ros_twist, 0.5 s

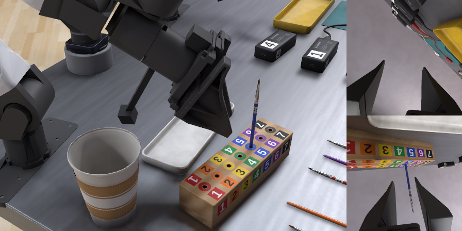R 359 -226 892, 82 19 -54, -24 97 -3, 41. L 346 304 929, 95 -25 -17, 13 85 -51, 75. Camera 468 -694 1246, -30 75 -58, 93 36 -2

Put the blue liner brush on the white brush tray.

right_twist: {linear: {x: 0.060, y: 0.025, z: -0.020}, angular: {x: 0.04, y: 0.01, z: -0.01}}
right_gripper: {position: 0.041}
left_twist: {linear: {x: 0.000, y: 0.000, z: 0.000}, angular: {x: 0.00, y: 0.00, z: 0.00}}
left_gripper: {position: 0.075}
